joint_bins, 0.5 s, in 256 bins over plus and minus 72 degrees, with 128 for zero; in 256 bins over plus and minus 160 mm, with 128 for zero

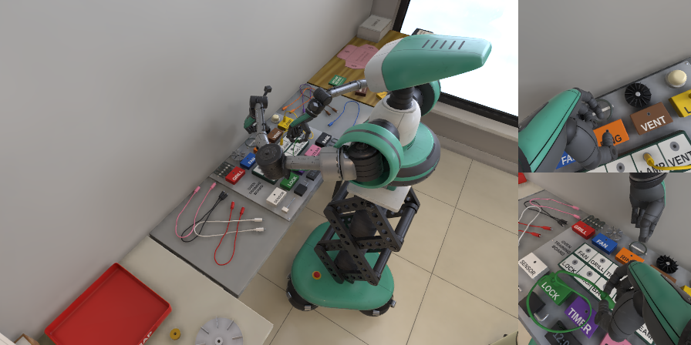R joints 50 53 -66 127 59 -60 60, 355 -24 942, -35 38 -86, 91 34 -22, 1, tips 18 35 106, 19 58 107, 6 45 63, -10 43 56, -22 41 51. L joints 71 20 -74 75 63 -73 64, 544 -16 929, -36 -29 -89, -92 -4 39, 13, tips 18 -27 106, 18 -67 108, 7 -43 74, -10 -40 66, -22 -39 60. Torso joints 317. Base. Camera -98 951 1942, 37 -55 -75, -83 -56 0

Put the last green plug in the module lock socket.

128 98 124 107 118 141 135 0 128 128 128 128 128 128 128 128 128 128 128 128 128 128 128 119 156 137 137 138 133 113 36 128 128 128 128 128 128 128 128 128 128 128 128 128 128 128 128 128 128 128
